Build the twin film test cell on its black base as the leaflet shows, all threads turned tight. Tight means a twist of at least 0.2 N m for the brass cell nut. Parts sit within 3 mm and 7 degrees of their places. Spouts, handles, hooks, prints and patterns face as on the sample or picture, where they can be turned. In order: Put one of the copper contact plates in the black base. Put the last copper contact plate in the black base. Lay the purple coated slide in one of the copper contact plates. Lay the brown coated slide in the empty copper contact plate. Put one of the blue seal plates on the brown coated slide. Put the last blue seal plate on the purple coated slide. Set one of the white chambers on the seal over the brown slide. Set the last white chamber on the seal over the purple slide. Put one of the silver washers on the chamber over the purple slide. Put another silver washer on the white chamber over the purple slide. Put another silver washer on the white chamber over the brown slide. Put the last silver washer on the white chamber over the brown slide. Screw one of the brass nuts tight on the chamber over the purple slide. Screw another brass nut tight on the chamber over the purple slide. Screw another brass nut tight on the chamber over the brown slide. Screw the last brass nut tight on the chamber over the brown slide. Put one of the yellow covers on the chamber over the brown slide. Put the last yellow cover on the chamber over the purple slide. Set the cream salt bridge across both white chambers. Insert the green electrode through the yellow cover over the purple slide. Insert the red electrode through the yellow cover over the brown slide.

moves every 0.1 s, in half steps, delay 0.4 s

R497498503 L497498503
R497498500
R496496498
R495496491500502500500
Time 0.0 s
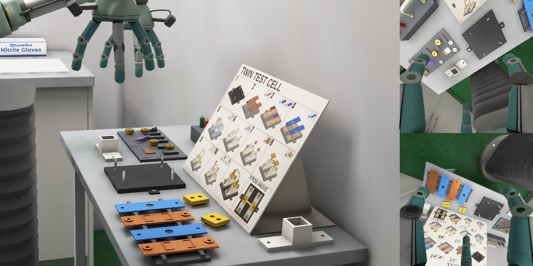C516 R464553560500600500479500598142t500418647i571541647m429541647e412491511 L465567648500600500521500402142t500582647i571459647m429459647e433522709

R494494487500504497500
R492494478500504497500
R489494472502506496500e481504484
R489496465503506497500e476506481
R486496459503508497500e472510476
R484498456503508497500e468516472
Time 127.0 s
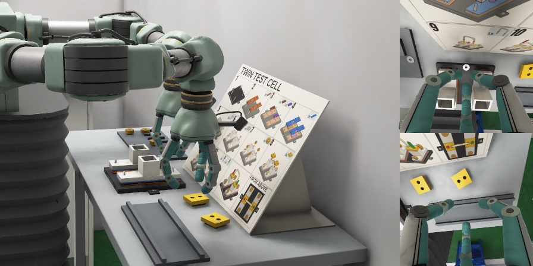C516 R503606553500600501467501405055t500465646i531517647m469518647e464542495 L491614628500600500580500439019t500517647i515492647m485491647e455552689

Lt500493497i491505495m509505496
Lt500505503i506497504m496497504
Lt500499499i497501499m502501499
L497500503t500504502i505497503m496497503
L497512503500500497500
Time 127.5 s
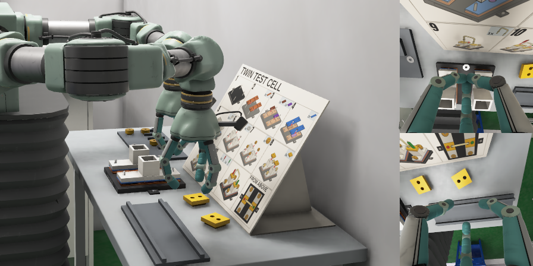C516 R503606553500600501467501405055t500465646i531517647m469518647e464542495 L491614628500600500579500439002t500510644i507496643m492496643e455552689

L497528503t500503502
L496540501m498499501
L497542500500502500500
L497536500
L497526500
L497514503
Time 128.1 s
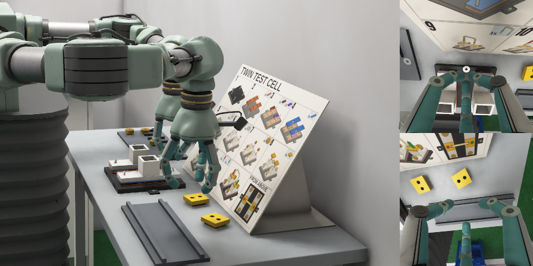C516 R503606553500600501467501405055t500465646i531517647m469518647e464542495 L491617628501600500579500439009t500513646i511494646m489493646e455554689

hold
hold
hold
L497498500
L497500500
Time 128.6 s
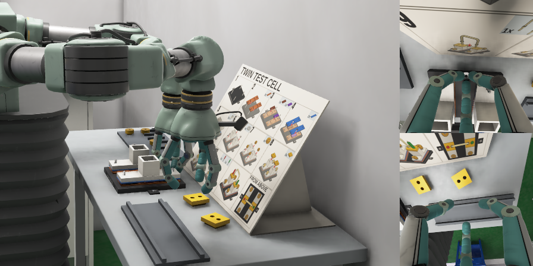C516 R503606553500600501467501405055t500465646i531517647m469518647e464542495 L491624628500600500579500438010t500513646i511494646m489493646e455559688

L497504500
L498504501
L497498503
hold
hold
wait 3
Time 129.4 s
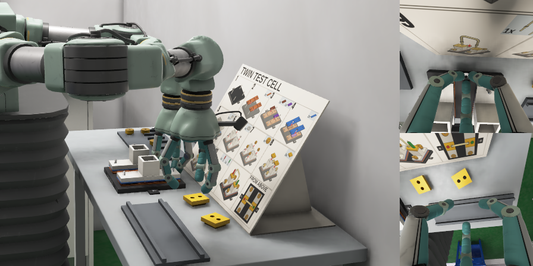C516 R503606553500600501467501405055t500465646i531517647m469518647e464542495 L491625628501600500579500438010t500513646i511494646m489493646e455559688

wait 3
Lt500496500i497502500m503502500
Li496502500m504502500
Lt500495500
Lt500495500i496502500m504502500
Lt500495500i499500500m499500500
Lt500499499i498501499m502501499
Lt500497497i494504496m506504496
Lt500497497
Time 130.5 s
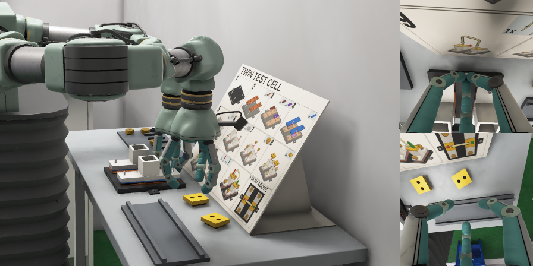C516 R503606553500600501467501405055t500465646i531517647m469518647e464542495 L491625628500600500579500439004t500509646i509495647m491495647e455559689

hold
hold
L497492500
L497482500
L497468500500498500500
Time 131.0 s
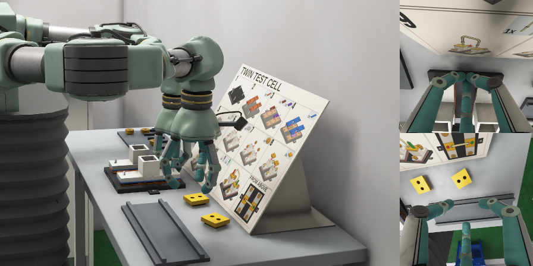C516 R503606553500600501467501405055t500465646i531517647m469518647e464542495 L491625628500600500579500439003t500508646i508495647m491495647e455559689

L497456497500494500500
L497444487500476500500
L498436476500456500500
L499440464500438500500
L498452457500428500500
L498472457500428500500
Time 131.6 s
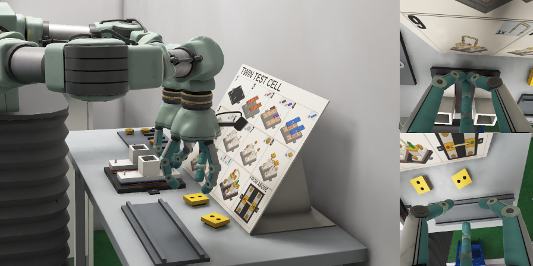C516 R503607553500600501467501405055t500465646i531517647m469518647e464542495 L491620628500600500580500440003t500508646i508495647m491495647e455556688

L497490463500436500500
L496510477500456500500
L497522490
L497518497499494498500
L498508501
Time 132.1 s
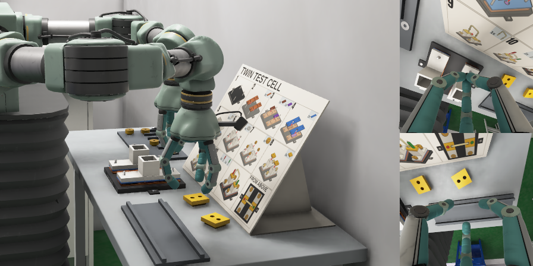C516 R503606553500600501467501405055t500465646i531517647m469518647e464542495 L491609619500600500598500482003t500508646i508495647m491495647e457551681

hold
L497498503500500500500
hold
L496498501
L496502501
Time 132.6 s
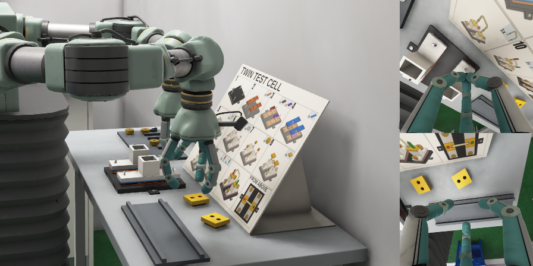C516 R503606553500600500467500405055t500465646i531517647m469518647e464542495 L491612616500600500600500502003t500508646i508495647m491495647e458554678

L496506501
L497510503
L497510503
L497512503
L496510501
L496510501
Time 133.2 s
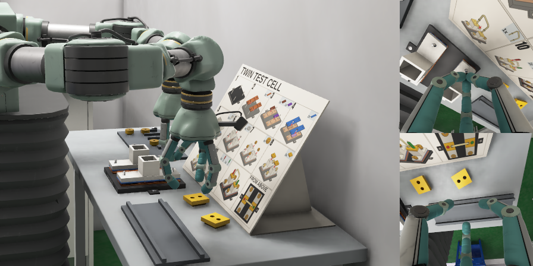C516 R503606553500600501467501405055t500465646i531517647m469518647e464542495 L491613616500600500600500502003t500508646i508495647m491495647e458555679

L496508501
L497508503
L497508503
L498508501
hold
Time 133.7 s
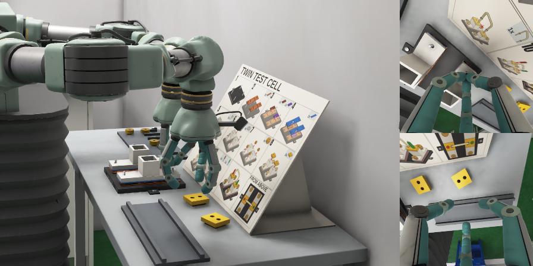C516 R503606553500600501467501405055t500465646i531517647m469518647e464542495 L491616616500600500600500502003t500508646i508495647m491495647e457557679

hold
L496496501
hold
hold
hold
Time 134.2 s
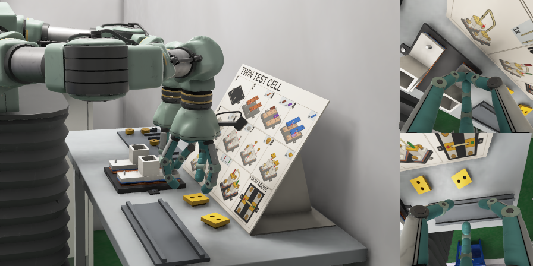C516 R503606553500600501467501405055t500465646i531517647m469518647e464542495 L491618616500600500600500502003t500508646i508495647m491495647e457558679

hold
Lt500497498i495503497m505503497
Lt500501499i499500498m501500498
Lt500505500i504498500m497498500
Lt500506500i505497500m496497500
Lt500506501i505497501
Lt500503501
L498494501
L498488501e502500493
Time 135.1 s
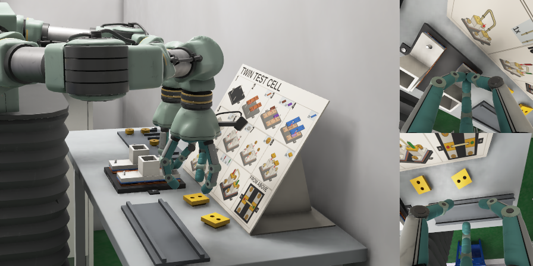C516 R503606553500600501467501405055t500465646i531517647m469518647e464542495 L491618616500600500600500502004t500510646i508495646m491495646e457558679

L497478500e502494493
L496468501e502486496
L496464501500500500500e502478496
L497468503e502480496
L498476501e502486493
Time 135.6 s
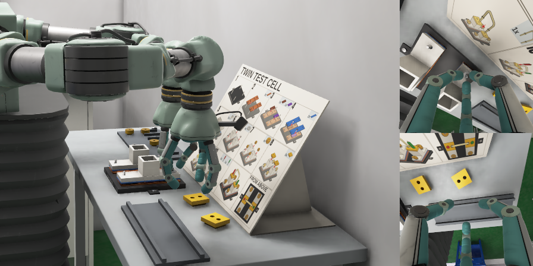C516 R503607553500600501467501405055t500465646i531517647m469518647e464542495 L491617617500600500600500502014t500515647i513493647m487493646e457558679

Le502494493
hold
hold
hold
L495498504t500498500i499500500
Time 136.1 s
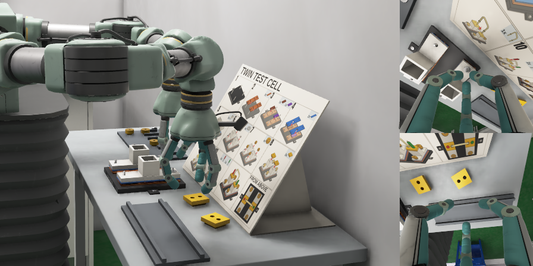C516 R503606553500600501467500405055t500465646i531517647m469518647e464542495 L491611616500600500600500502015t500515647i513492647m487493646e458554679

L493498516t500497499i497502499m503501499
L490500535t500493497i492504496m507504496
L485502563500502500500t500498499i498501499m502501499
L480506585t500501501i501499501m500500501
L477506603500502500500i503498502
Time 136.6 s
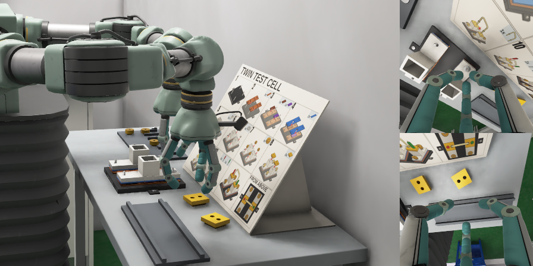C516 R503606553500600501467501405055t500465646i531517647m469518647e464542495 L491611617500600500600500502013t500514647i513493647m487493646e457554679

L475506610500504500500t500502501m498499502
L475506613
L474508611498504501500e453512595
L476506607e452514585
L478506598500502500500e454510573
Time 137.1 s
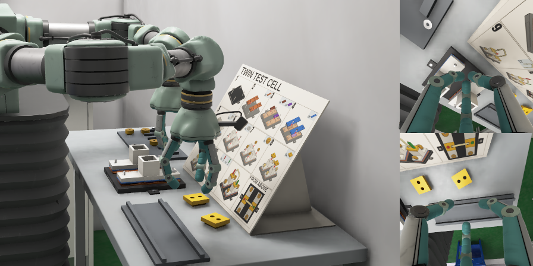C516 R503606553500600501467501405055t500465646i531517647m469518647e464542495 L487612634500600500600500501009t500513647i511493646m489494646e454555693

L483504575e463502555
L486504551500502500500
L492500528
hold
hold
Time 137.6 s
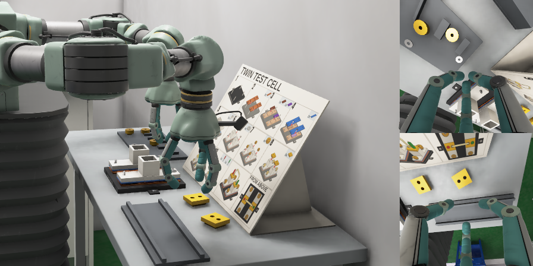C516 R503606553500600501467501405055t500465646i531517647m469518647e464541494 L483614658500600500600500498010t500513647i511493646m488493647e443556715

hold
L498512501502504499500
L498526501503506500500
L497540500
L497544500500504500500
L498538501
